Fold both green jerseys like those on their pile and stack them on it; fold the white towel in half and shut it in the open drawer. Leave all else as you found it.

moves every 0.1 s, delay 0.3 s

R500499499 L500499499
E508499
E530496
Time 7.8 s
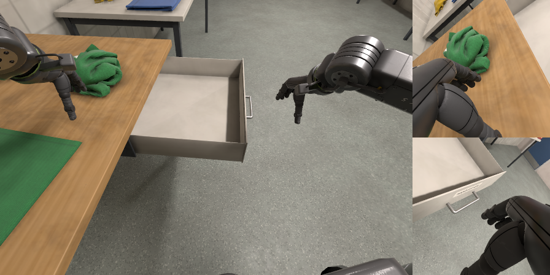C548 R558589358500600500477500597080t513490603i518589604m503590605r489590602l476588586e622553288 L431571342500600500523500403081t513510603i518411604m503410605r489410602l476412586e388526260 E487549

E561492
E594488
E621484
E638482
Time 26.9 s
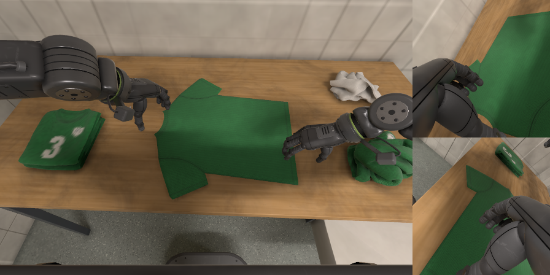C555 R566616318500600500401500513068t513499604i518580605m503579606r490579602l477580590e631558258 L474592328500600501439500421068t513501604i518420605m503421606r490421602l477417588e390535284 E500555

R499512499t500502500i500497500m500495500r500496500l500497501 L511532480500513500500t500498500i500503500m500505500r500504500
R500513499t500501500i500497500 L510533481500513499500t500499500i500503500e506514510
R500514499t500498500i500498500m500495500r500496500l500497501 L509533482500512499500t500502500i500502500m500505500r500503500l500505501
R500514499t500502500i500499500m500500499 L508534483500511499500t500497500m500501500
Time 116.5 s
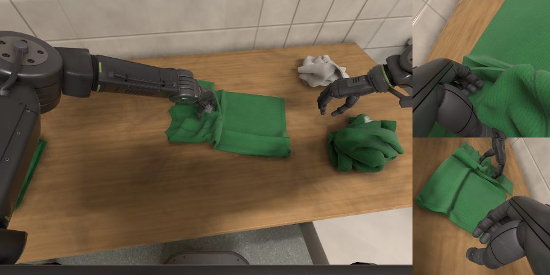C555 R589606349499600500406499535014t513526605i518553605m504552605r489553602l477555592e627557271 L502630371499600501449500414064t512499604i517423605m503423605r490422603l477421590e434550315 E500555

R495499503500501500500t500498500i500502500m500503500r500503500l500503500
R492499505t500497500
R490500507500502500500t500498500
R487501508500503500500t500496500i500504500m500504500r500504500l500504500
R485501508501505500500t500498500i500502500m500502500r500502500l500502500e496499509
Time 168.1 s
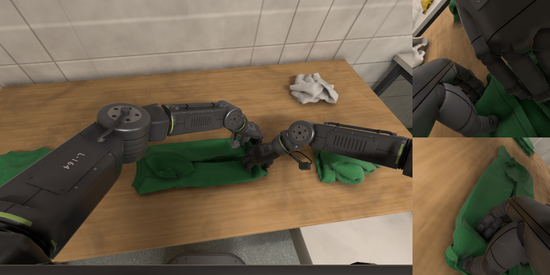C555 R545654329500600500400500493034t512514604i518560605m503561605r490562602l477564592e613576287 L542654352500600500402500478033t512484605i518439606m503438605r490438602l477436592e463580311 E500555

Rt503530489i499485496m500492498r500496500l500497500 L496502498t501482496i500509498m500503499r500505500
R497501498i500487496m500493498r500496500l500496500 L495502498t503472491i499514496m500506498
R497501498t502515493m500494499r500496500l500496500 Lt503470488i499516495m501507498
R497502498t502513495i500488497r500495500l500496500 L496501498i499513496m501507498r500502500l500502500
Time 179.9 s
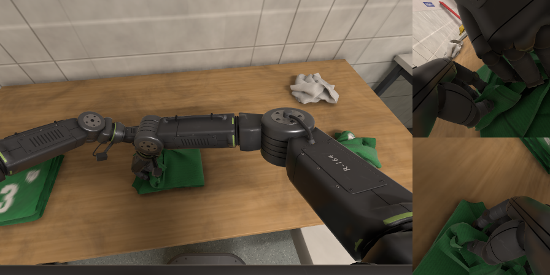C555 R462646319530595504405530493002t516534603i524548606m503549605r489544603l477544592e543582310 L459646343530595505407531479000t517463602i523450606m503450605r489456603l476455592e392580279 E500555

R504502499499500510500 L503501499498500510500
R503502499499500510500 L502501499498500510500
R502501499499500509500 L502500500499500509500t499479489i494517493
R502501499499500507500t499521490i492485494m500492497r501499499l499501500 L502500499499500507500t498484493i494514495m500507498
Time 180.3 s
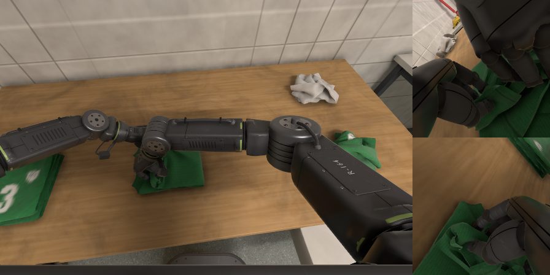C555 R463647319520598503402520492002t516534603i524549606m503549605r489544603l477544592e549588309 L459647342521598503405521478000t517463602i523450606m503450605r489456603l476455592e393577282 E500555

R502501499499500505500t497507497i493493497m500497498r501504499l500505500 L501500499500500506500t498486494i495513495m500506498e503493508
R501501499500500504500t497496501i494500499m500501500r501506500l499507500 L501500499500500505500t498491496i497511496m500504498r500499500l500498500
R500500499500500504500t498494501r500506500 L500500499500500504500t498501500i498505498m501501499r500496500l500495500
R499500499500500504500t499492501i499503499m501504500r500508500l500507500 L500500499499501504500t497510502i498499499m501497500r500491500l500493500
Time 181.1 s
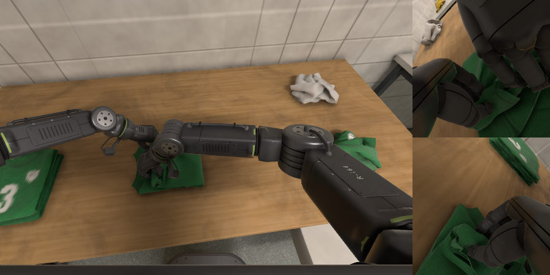C555 R462647319506600501400506492012t513527604i517551605m503552605r489552602l476552592e555591307 L459647342506600501403506478006t514468604i518450605m504450605r489451602l477450592e394572286 E500555

R497500498t501500500i500501500m500502500r500502500l501502500 L497500498500500503500t500501500i500495500m500498500r500497500l500498500
R496500498500500502500t500495500i500506500m500506500r500506500l500506500 L496500498t500505500i500493500m500494500r500493500l500493500
R496500498500500502500t500498500i500502500m500502500r500502500l500502500 L496500498500500502500t500502500i500499500m500498500r500498500l500497500
R496500498t500494500i500506500m500505500r500506500l500506500 L496500498t500506500i500495500m500494500r500494500l500494500
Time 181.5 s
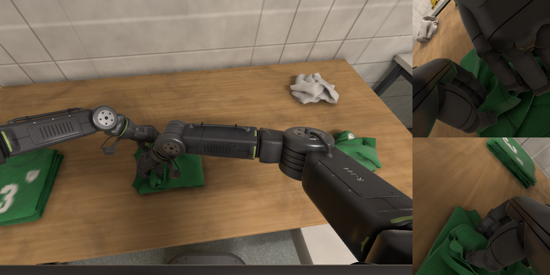C555 R461648319502600501400502492021t512522605i517556605m504556605r490556602l476558592e555592306 L458648342503600500402503479021t513478605i517444605m504445605r489444602l476443592e394572286 E500555

R496500498t500499500i500501500m500501500r500501500l500501500 L496499499t500502500i500498500m500498500r500498500l500498500
R497499499t500496500i500504500m500504500r500504500l500504500 L497499499t500504500i501494500m500495500r500495500l500496500
R497499499l500503500 L498500499
L499500498i500498500m500498500
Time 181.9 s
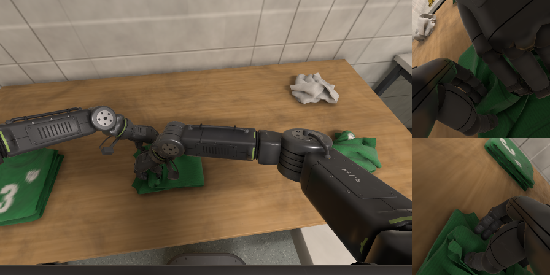C555 R460648319500600500400500492029t512519605i518560605m504560606r489561602l477562592e554593306 L456648342501600500402501479030t513482605i517439605m504440605r489439602l476438592e393571286 E500555

Li500501500
Lt500501500
hold
hold
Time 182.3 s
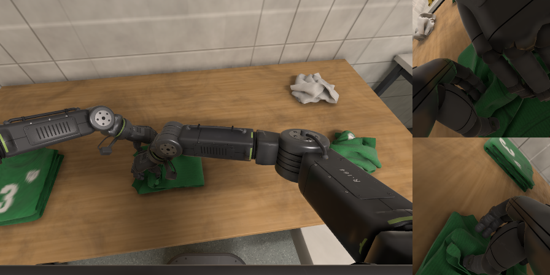C555 R458648318500600500400500492035t512516605i518563605m504563606r489564602l477566592e553593306 L455648342501600500402501479036t512484605i518435605m504436605r489436602l476435592e393571285 E500555

R499500498 L498499499
R495500498 L495500499
R491500497 L491500498
R487500497 L487500497
R484501496 L485500497
R483501496 L483501497
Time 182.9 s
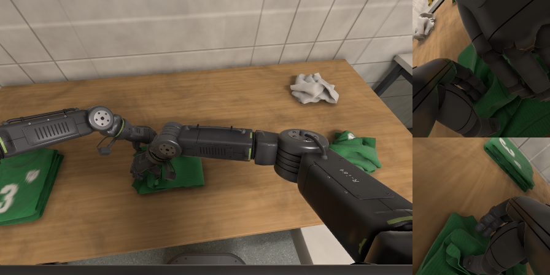C555 R457648318500600500400500492035t512516605i518563605m504563606r489564602l477566592e551593306 L454648342500600500402500479036t512485605i518436605m504436605r489436602l476435592e392571284 E500555

R482501496 L482501496
R482500496 L481501496
R482500496 L481500496e495497494
R482500496 L481500497
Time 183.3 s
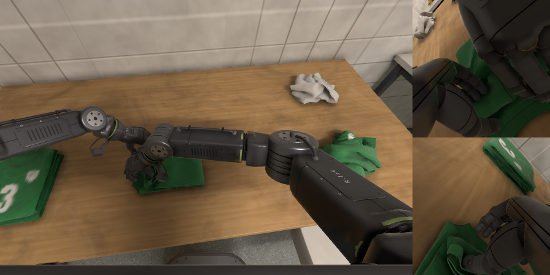C555 R452649317500600500400500492035t512516605i518563605m504563606r489564602l477566592e545593305 L448648341501600500402501479036t512485605i518436605m504436605r489435602l476435592e390571281 E500555

R481501496 L481501497
R480501496 L481501496
R479500496 L480501496
R479500496 L480500496
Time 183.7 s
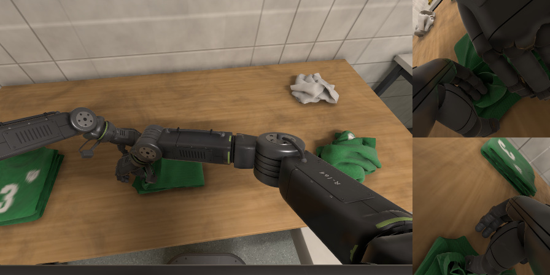C555 R445649316500600500400500492035t512516605i518563605m504563606r489564602l477566592e538593303 L441649340501600500402501479036t512485605i518436605m504436605r489435602l476435592e388570279 E500555

R482500496 L481500496
R486500496 L482500496
R492499497 L484499497
R496498498 L485498497
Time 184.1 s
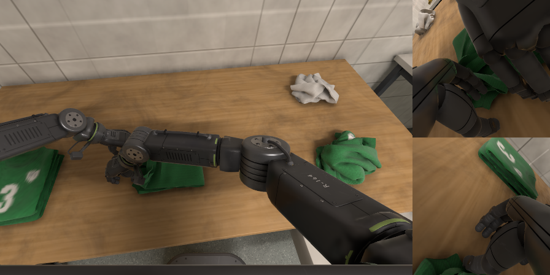C555 R438650315500600500400500492035t512516605i518563605m504563606r489564602l477566592e531592301 L434650339501600500402501479036t512485605i518436605m504436605r489435602l476435592e386570276 E500555

R499496498500501501500 L487497497
R501494498 L487495497500499501500
R502492497500502500500 L487492498
R503490496500503500500 L487490498
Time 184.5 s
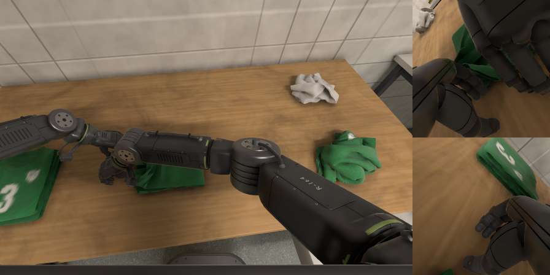C555 R434650315500600500400500492035t512516605i518563605m504563606r489564602l477566592e528592300 L428649338501600500402501479036t512485605i518436605m504436605r489435602l476435592e385570273 E500555

R504488495500503500500 L488488499500498500500
R505486495500503500500 L489486499
R506484495500504500500 L489483499500497500500
R507482494500504500500 L490482499
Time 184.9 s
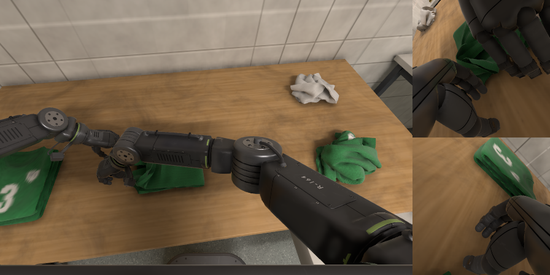C555 R435647314500600500400500495035t512516605i518563605m504563606r489564602l477566592e530592301 L423647337500600500403500478036t512485605i518436605m504436605r489435602l476435592e384568271 E500555

R508481493500505500500 L490480500500497501500
R509479493500505500500e511492508 L491478500
R511477493500505500500 L492477500499497500500
R513476493499506500500 L492476500500497500500
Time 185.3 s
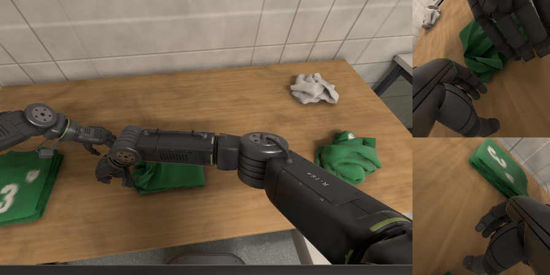C555 R437642312500600500400500499035t512516605i518563605m504563606r489564602l477566592e534590303 L419642337500600500403500475036t512485605i518436605m504436605r489435602l476435592e382566268 E500555

R514476493499506501500 L494476501500497500500
R514478494499505500500 L495477500500497500500
R513482495500504500500 L496481500500497500500
R510486495500503500500 L498485500
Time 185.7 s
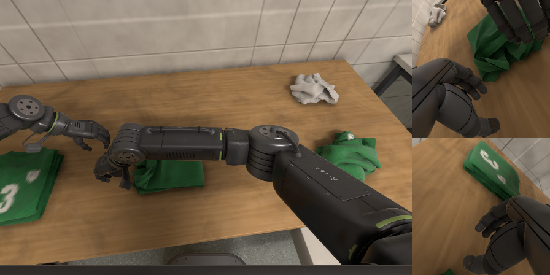C555 R440634310500600500400500506035t512516605i518563605m504563606r489564602l477566592e539588306 L416634338500600500404500471036t512485605i518436605m504436605r489435602l476435592e380563266 E500555

R507491497 L499491500
R503495498
hold
hold
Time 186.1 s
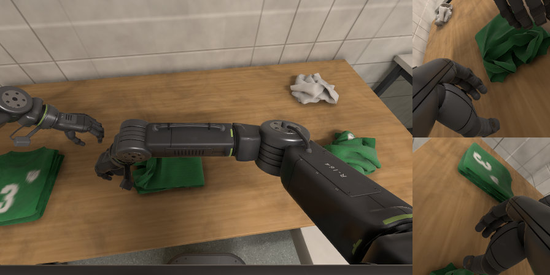C555 R444628309499600500401499511035t512516605i518563605m504563606r489564602l477566592e542587308 L414628338500600500405500468036t512485605i518436605m504436605r489435602l476435592e379561264 E500555

hold
hold
hold
L502499499
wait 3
R506499501i500499500m500499500r500499500l500499500
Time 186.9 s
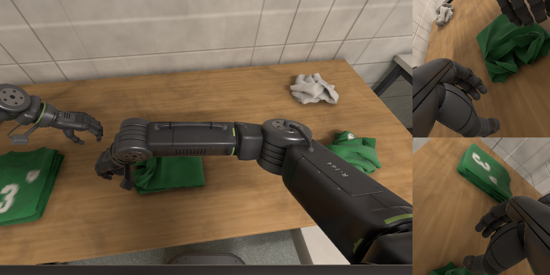C555 R444628309499600500401499511035t512516605i518563605m504563606r489564602l477566592e542587308 L415627338500600500405500468036t512485605i518436605m504436605r489435602l476435592e380561264 E500555

R511498503t500502500i500497500m500498500r500497500l500498500
R518497506500499500500t501506499m500498499l500497500
R524497508500498500500t500503500m500497500l500499500
R528497511500497500500t501505499i500498499r500497500l500496500
R531498512500497499500t501512497i500493498m500496499r500495500l500495500
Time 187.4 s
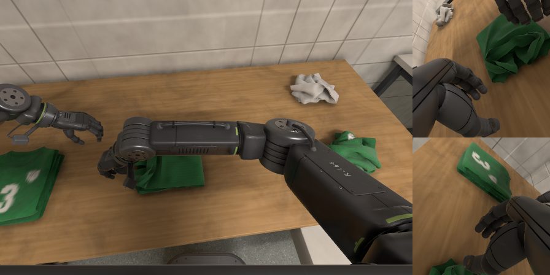C555 R447627310499600500401499511031t512517605i518561605m504562605r489562602l477564592e545587308 L415627338500600500405500468036t512485605i518436605m504436605r489435602l476435592e380561264 E500555

R531498513500497499500t500503500i500496500m500496500l500496500
R531498513500497500500t500503499i500499500m500498499r500495500l500495500
R530499513500496500500t501510497i500495499m500496499
R529499513500496500500t500500501i500498500m500497500r500497500l500496500e525493502
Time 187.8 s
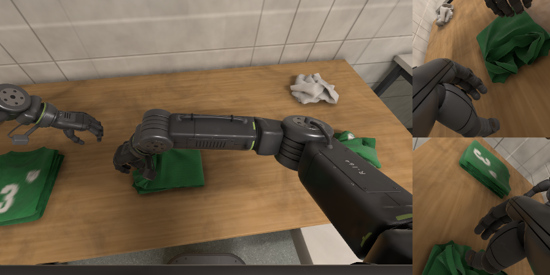C555 R457627314500600500400500508018t513526603i518556604m504558605r489557602l477559592e555586310 L415627338500600500405500468036t512485605i518436605m504436605r489435602l476435592e379561264 E500555

R528501513500496500500t499499502i500498501m500497501r500498500
R527503513500496500500t499496502i500499501m500497501r500498500l500497500
R527507514500496499500t499500501i500497501
R526512514500496499500t500505498i500498499r500498500l500498500
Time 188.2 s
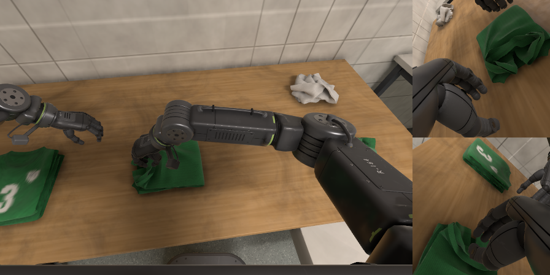C555 R467626319500600500400500503014t513528603i518554605m504554605r489554602l477555592e564584310 L414627338500600500405500468036t512485605i518436605m504436605r489435602l476435592e379561264 E500555

R525517514500496500500t500501500i500499500m500498500
R524520514500496500500t500503499i500498499r500498500l500498500
R522522513500496500500t501511497i500493499m500496499
R519522512500496500500t500501501i500498501m500498500
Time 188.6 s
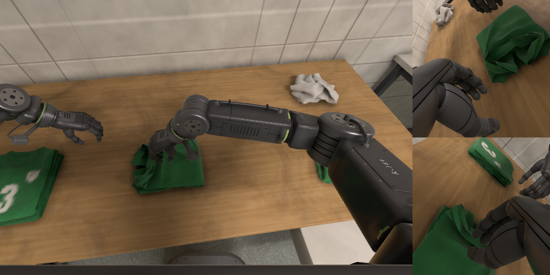C555 R476630325500600500400500498010t513529603i517551605m504552605r489552602l476553592e571585309 L414627338500600500405500468036t512485605i518436605m504436605r489435602l476435592e379561264 E500555

R515518509t501504499i500499500m500498499r500499500
R511514507500498500500t499494502i500502501m500500501
R507508504
hold
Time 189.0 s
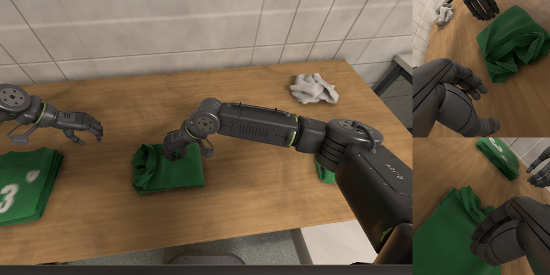C555 R482638329500600500400500493003t513533603i518548605m504549605r490550602l476551592e574587307 L414627338500600500405500468036t512485605i518436605m504436605r489435602l476435592e379561264 E500555

hold
hold
hold
Re499492505
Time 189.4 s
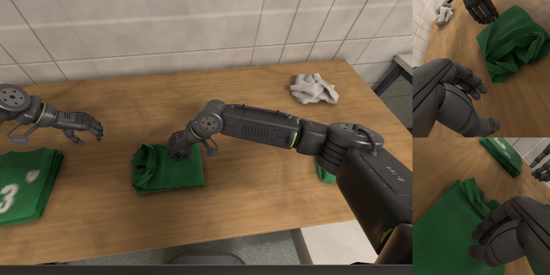C555 R484640330500600500400500492007t512529604i518549605m504549606r490550602l476551592e575588306 L414627338500600500405500468036t512485605i518436605m504436605r489435602l476435592e379561264 E500555

Re499485508 Le501497503
R501500499e499482509
R499502499e496489506
R496505498
R492509497
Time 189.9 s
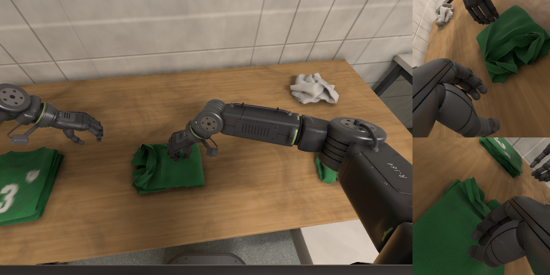C555 R483640330500600500400500492007t512529604i518549605m504549606r490550602l476551592e575584308 L414627338500600500405500468036t512485605i518436605m504436605r489435602l476435592e379560264 E500555

R488511497
R485512497
R483513496
R481511496
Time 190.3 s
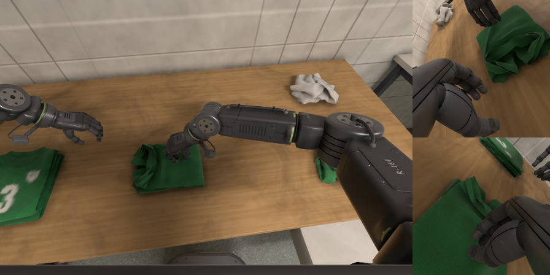C555 R481643330500600500400500492007t512529604i518549605m504549606r490550602l476551592e572584309 L414627338500600500405500468036t512485605i518436605m504436605r489435602l476435592e379560264 E500555

R481509496
R480507496
R479505496
R478503496
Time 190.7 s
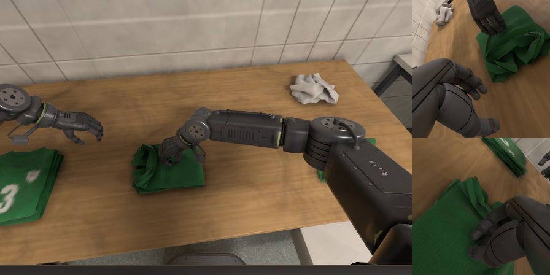C555 R474647329500600500400500492007t512529604i518549605m504549606r490550602l476551592e566587309 L414628338500600500405500468036t512485605i518436605m504436605r489435602l476435592e379560264 E500555

R478502496
R477502495
R477502495
R477501495
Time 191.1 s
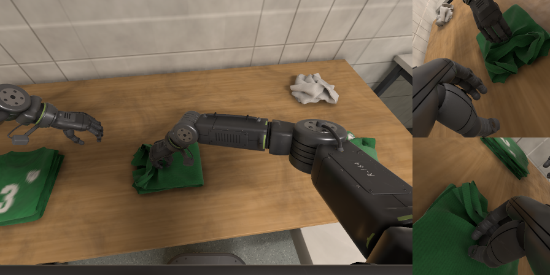C555 R467649328500600500400500492007t512529604i518549605m504549606r490550602l476551592e558588309 L414628338500600500405500468036t512485605i518436605m504436605r489435602l476435592e379560264 E500555

R478501495e475500499
R478501496e475498499
R478501496
R477501496
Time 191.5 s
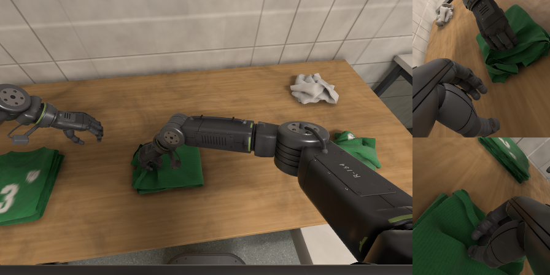C555 R458650327500600500400500492007t512529604i518549605m504549606r490550602l476551592e550589308 L414627338500600500405500468036t512485605i518436605m504436605r489435602l476435592e379560264 E500555

R477501495
R477501495
R477500495
R476500495
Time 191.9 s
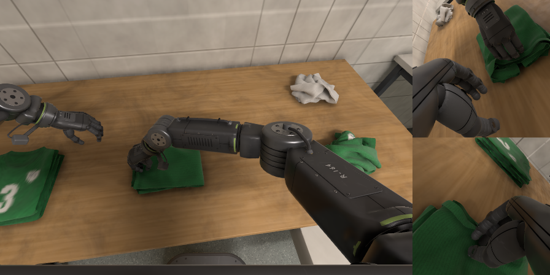C555 R451650326500600499400500492007t512529604i518549605m504549606r490550602l476551592e544589307 L415627338500600500405500468036t512485605i518436605m504436605r489435602l476435592e379560264 E500555

R475500495
R476500495
R478499495
R482498495e476494492
